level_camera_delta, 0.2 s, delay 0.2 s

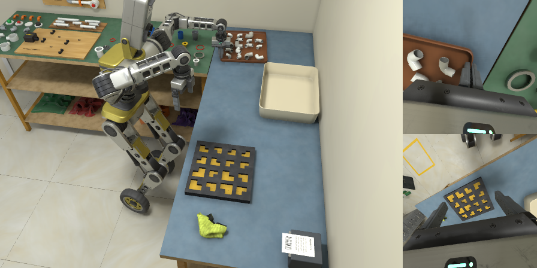R -87 951 1090, 0 100 0, 41 0 91, 110. L 99 1272 1858, 0 100 0, -100 0 9, 3. Base. Camera 1292, -1 73 68, 100 2 0

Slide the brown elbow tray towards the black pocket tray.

R500500500 L464500465500504500498 B500500500
